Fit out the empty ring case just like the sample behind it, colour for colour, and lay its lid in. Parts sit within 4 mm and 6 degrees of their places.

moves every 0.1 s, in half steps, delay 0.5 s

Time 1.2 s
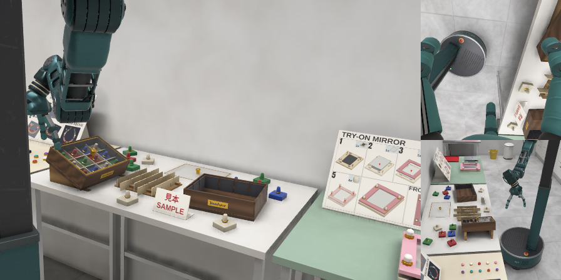C513 R367579551500600500580500561148t500416653i573542653m427542653e411540506

hold
R505504494500502500500t500506500i495497500m505497500
R511510488500506500500t500512500i490494500m510494500
R522516475500512500500t500511500i490494500m510494500
R535520461500520500500t500509500i491495500m509495500
R549522444500528500500t500506500i491495500m509495500
R559524431500534500500t500505500i491495500m509495500
R564526425500536500500t500505500i491495500m509495500
R565528423500538500500t500507500i491495500m509495500
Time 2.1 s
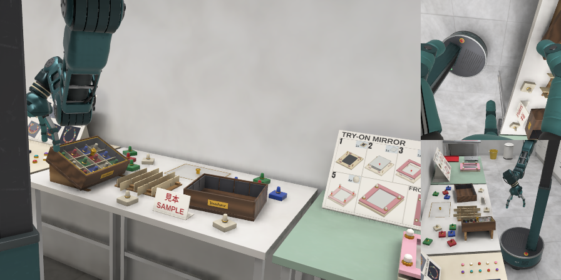C513 R369580549500600500581500558134t500425653i565538653m435538653e412542505

R565528423500538500500t500508500i490495500m509495500
R566526425498538499500t500508500i490494500m510494500
R559524431498534499500t500508500i490494500m510494500
R552524441500530500500t500508500i490494500m510494500
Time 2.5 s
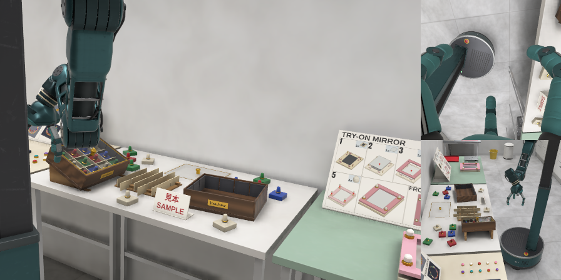C513 R379585537500600500592500539112t500433653i555532653m445532653e420554492

R537522456500522500500t500508500i490494500m510494500
R523518472499514498500t500508500i489494500m511494500
R511512487499506498500t500511500i489494500m511494500
Rt500512500i489493500m511493500
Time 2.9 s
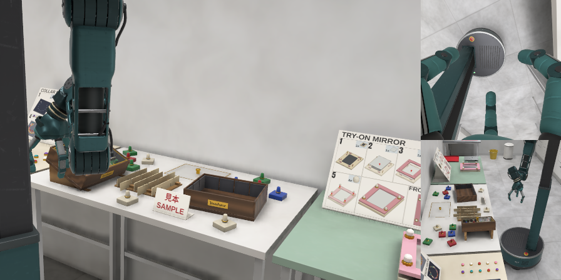C513 R393590521500600500599500512089t500442653i544525653m456525653e432564472

R500502500t500513500i489493500m511493500
Rt500513499i490494499m510494499
Rt500513499i494497499m506497499
Rt500513500i496498500m504498500
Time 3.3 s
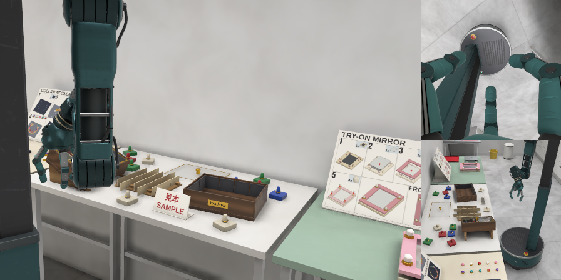C513 R400594512500600500600500498064t500452653i532518653m468518653e438566457

Rt500501500i498499499m502499499 B496500505
Rt500506497i489494495m511493495 B487500518
Rt500503500i499500500m501500500 B476499535
Rt500506499i496497498m504497498 B465498550
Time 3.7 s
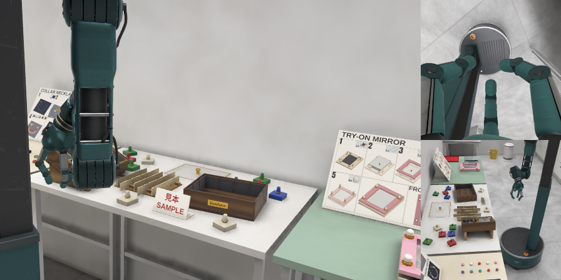C513 R400595512500600500600500498037t500466653i520512653m479512653e439566456

Rt500511496i489494494m510494494 B457498560
R493498493t500500501i503502502m497502502 B451497567
Rt500500501i501500501m499500501 B449497572
Rt500496503i509505504m491505504 B450497571
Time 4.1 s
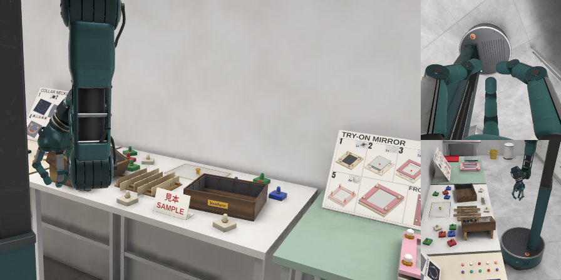C513 R396595510500600500600500501018t500477651i513507650m487507650e437566455

Rm495503502 B453497565
B459498557
Ri502501501 B468498544
B479499529
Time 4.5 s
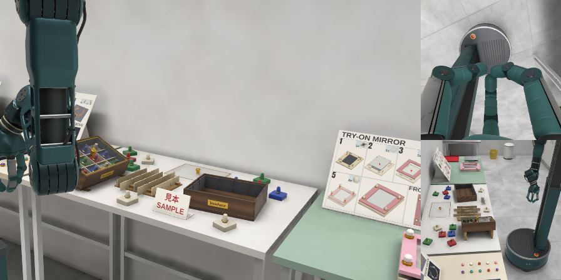C513 R369595490500600500598500520010t500483651i510506650m490506650e421566445

B491499513
R507500509 B502500504
B512500505
B521500511
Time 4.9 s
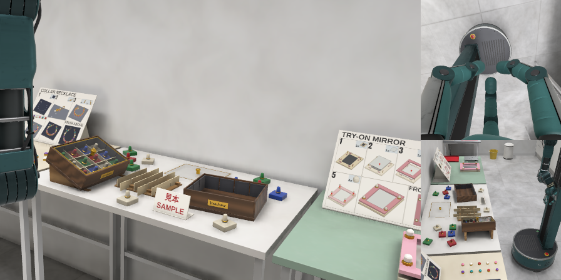C513 R347595466500600500593500537021t500481652i516509652m484509652e405566431

B529500517
B537500523
R500502502 B544501528
B551501532
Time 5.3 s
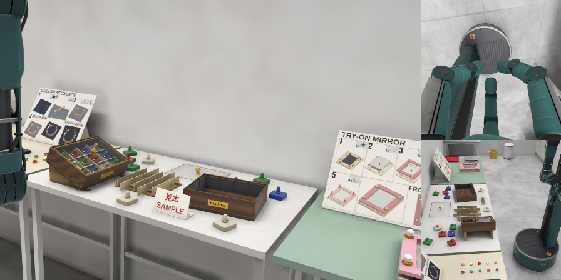C513 R343595461500600501591500541021t500481652i517510652m484509652e402566427

B557502534
B562502536
B566502538
B569502539
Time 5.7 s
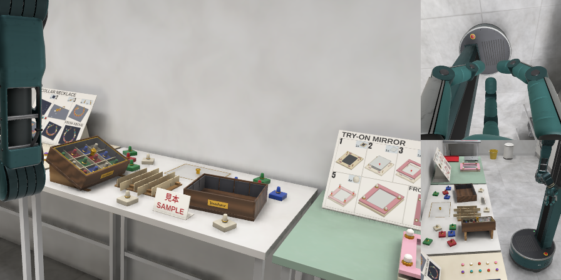C513 R347595471500600500589500545021t500481652i517510652m484509652e406566438

B571503541
R500500500 B572503541
B572503540
B571503539
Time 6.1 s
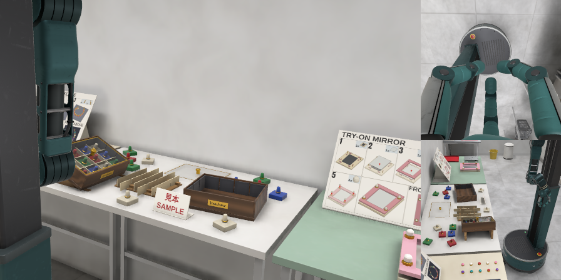C513 R351595488500600500584500554021t500481652i517510652m484509652e413566460

B569503538
B565502536
B560502533
B554502531
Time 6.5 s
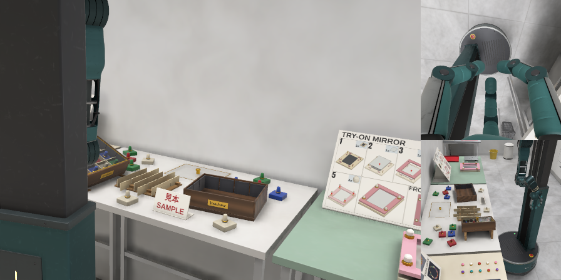C513 R354595509500600500577500564021t500481652i517510652m484509652e419566489

B548502527
B541501522
B533501517
B525501514
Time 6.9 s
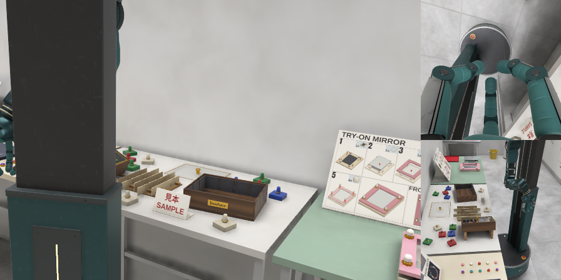C513 R354595531500600500569500572021t500481652i517510652m484509652e421566517

R500498497 B516501509
B508500503
hold
R501500496
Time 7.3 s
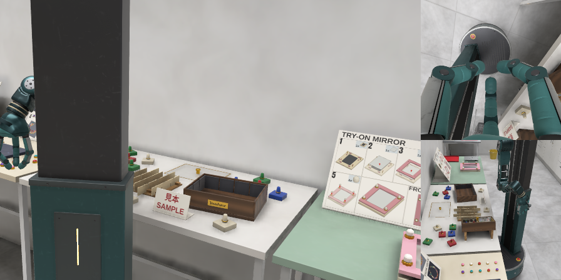C513 R353595545500600500563500577021t500481652i517510652m484509652e421566538

hold
hold
hold
R506500509500504500500
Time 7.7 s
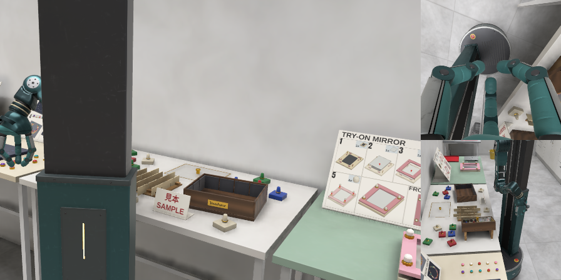C513 R352595549500600500562500579021t500481652i517510652m484509652e420566546

R514500518500508500500
R528500536502516501500
R540500553502522501500
R554500568503530502500
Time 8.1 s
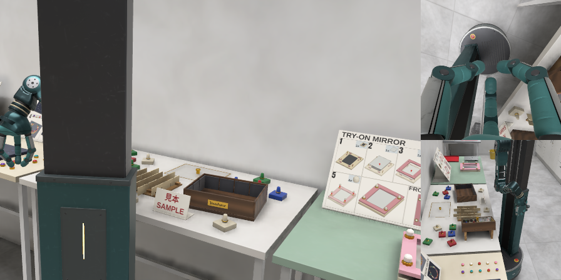C513 R352595549500600500562500579021t500481652i517510652m484509652e420566546

R564500578503536502500
R570500580503538502500
R574502578504538501500
R576502575506540499500
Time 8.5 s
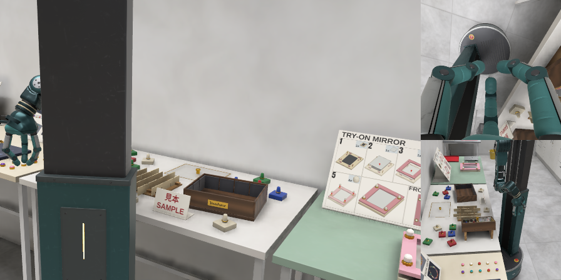C513 R356595554499600501568500573021t500481652i517510652m484509652e423566545

R577502573506540499500
R580504573506540499500
R583506570506540499500
R585508567506540499500
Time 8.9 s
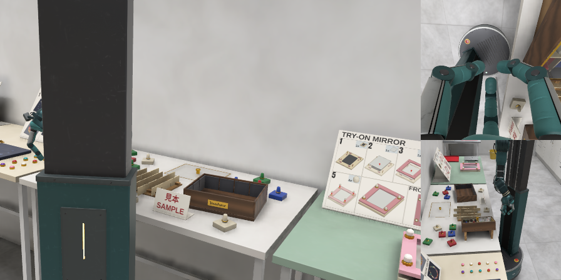C513 R368595568497600502583501556021t500481652i517510652m484509652e430566540

R586512565506538499500
R589516562505538496500
R589520557505540496500
R592528554505540496500
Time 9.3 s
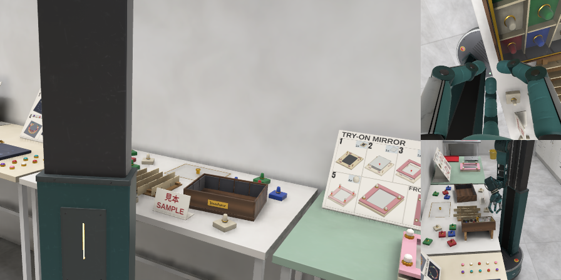C513 R386595586497600505596501527021t500481652i517510652m484509652e430565533

R595534554505540496500
R597542551505538496500
R595548547505538496500
R585556539504534498500
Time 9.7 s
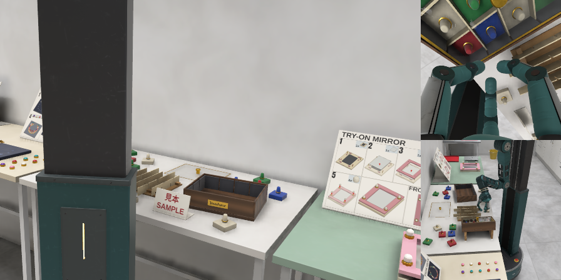C513 R402598598499600508600501502021t500481652i517510652m484509652e425566532

R573560530502528497500
R552548521502518497500
R532530514502512497500
R515514506
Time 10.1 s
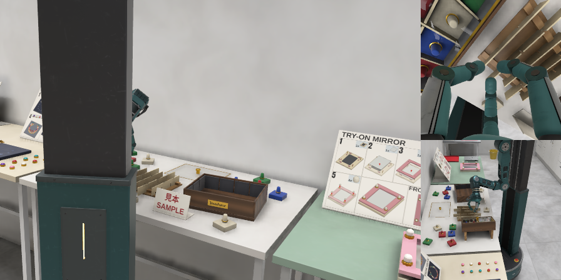C513 R425606610503599511596501470021t500481652i517510652m484509652e422566536

hold
hold
hold
R501506498
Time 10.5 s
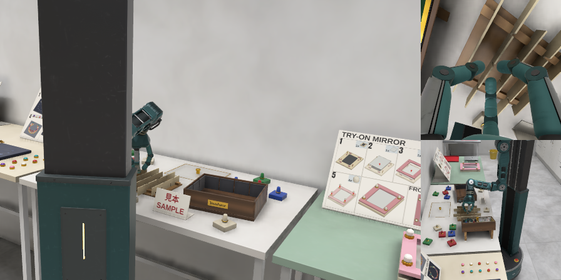C513 R438617615505599512589501454021t500481652i517510652m484509652e423566541

R502512497
R501514496
R501510496
hold
hold
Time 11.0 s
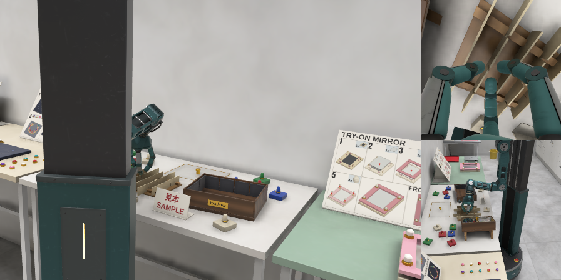C513 R440618616506599512588500452021t500481652i517510652m484509652e423566541

hold
R500510500t500505500i496498500m504498500
R501516498501502498500
R501516498t500505500i496497500m504497500
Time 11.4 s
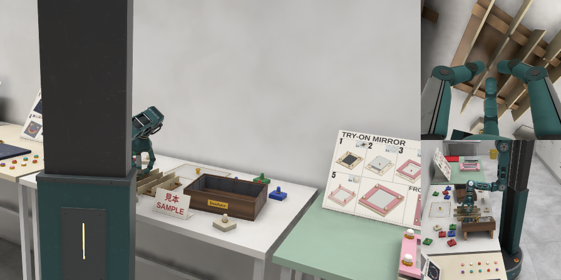C513 R440620615506599512588500452021t500481652i517510652m484509652e422566540

R500512500500500500500t500505500i495497500m505497500
Rt500505500
Rt500505500i495497500m505497500
R500500500t500499500i495497500m505497500
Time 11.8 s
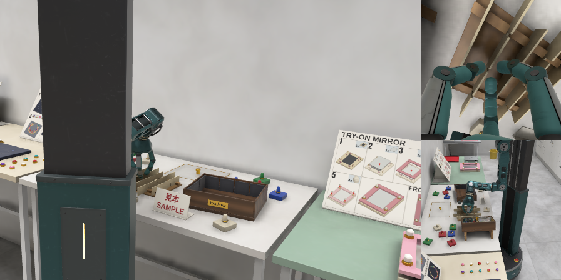C513 R440622615507599512588500452018t500483652i515509653m485509653e422566540

Rt500499499i494497499m501500499
Rt500503498i497498498m503498498
R500498500t500511496i492495495m508495495
R500490500t500517492i486492490m516490490
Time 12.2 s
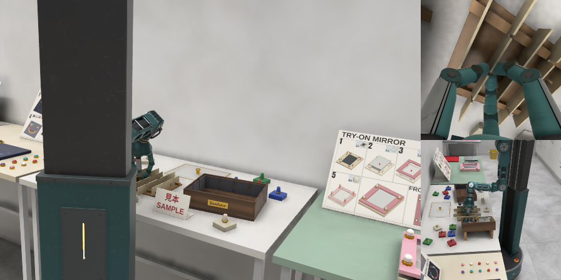C513 R440624615507599512588500452008t500488653i511506653m489506653e422566540

R500480500t500519490i481489486m519488486
R507468498500504500500m518489487
R515456494500508500500i482489487m517489488
R528450489500514500500i483489487m517489488
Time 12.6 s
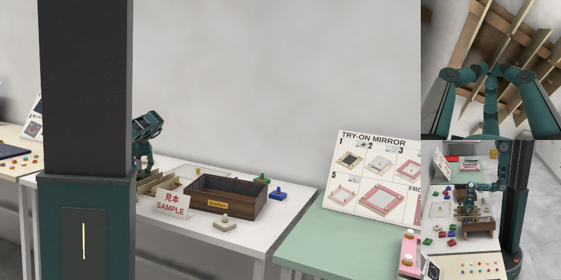C513 R440624615507599512588500452004t500488653i508504653m492505652e422566540

R540452483497520500500i483489487m516489488
R555460477497528500500i483489487m516489488
R568470473499532502500i483489487m516489488
R573478470499536502500i483488487m516489488
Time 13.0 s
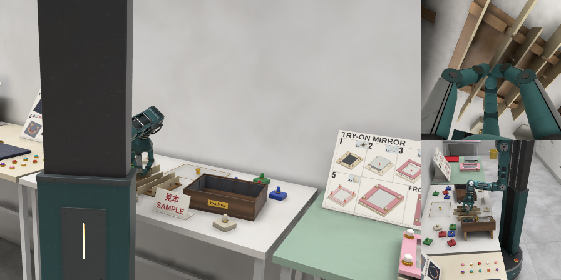C513 R441618614507599512587500450000t500490653i506504652m494504651e422566540

R574480471497536500500i484488488m516489489
R573484470497536500500i484488488m516488489
R574486471498536499500i484488488m516488489
R573490470498536499500i484488488m516488489
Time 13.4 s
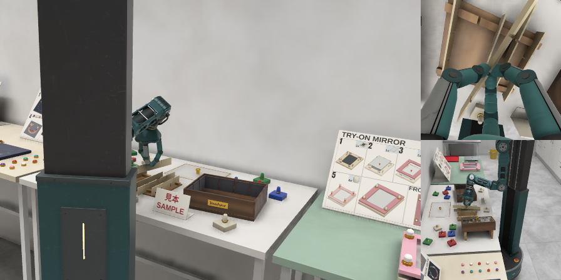C513 R449610611508599511579500439000t500490653i506504652m494504651e422566541

R574490468497536500500i484488488m515488488
R574492468499536502500i484488488m515488488
R574492471500538500500i484487488m515488488
R574492471498538499500i484487488m515488489
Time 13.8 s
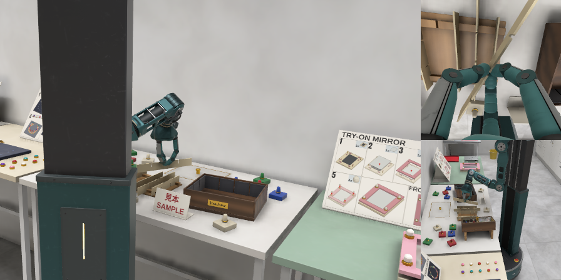C513 R466605604509599507558501419000t500490653i506504652m494504652e423566543

R573492470497536500500i484487488m515487489
R573494470499536502500i484487488m515487489
R573496470500536500500i485487488m515487489
R574496468500536500500i485487488m514487489
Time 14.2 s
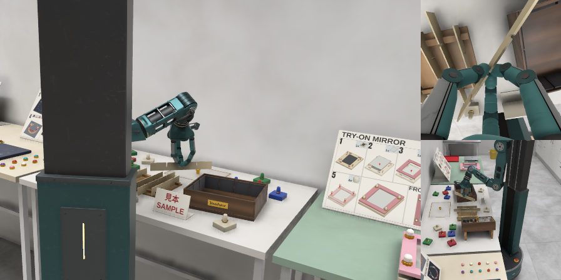C513 R482603597509599504534501406000t500490653i506504652m494504652e428566546

R574496468500536500500i485486488m514487489
R573500470500536500500i485486488m514487489
R569502472499534502500i485486488m514487489
R561506476500530500500i485486488m514486489
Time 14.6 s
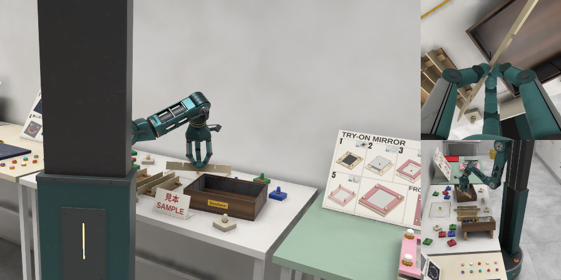C513 R498602591509600501507501400000t500490653i506504652m494504652e435566549

R551510479500524500500i485486488m514486489
R534514485500516500500i485486488m514486489
R520514490498510499500t500518489i486486488m514486489
R508508496i486486488m514486489
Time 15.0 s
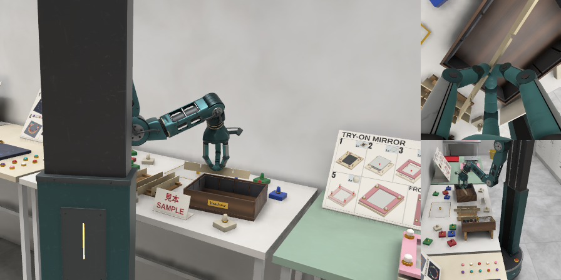C513 R513602584508600499481501402000t500490653i506504652m494504652e444564550

R502502501501502498500i486486488m513486489
R499500502i486486488m513486489
Ri486486488m513486489
R500502500i486486488m513486489
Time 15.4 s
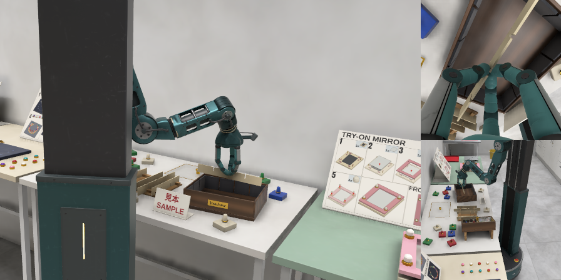C513 R523604580507600498467500406000t500490653i506504652m494504652e450562550

R499508502503498500500t500519489i486486488m513486489
R498514503508498499500i486486488m513486489
R499516502i486486488m513486489
R501512498503498500500i487485488m513486489
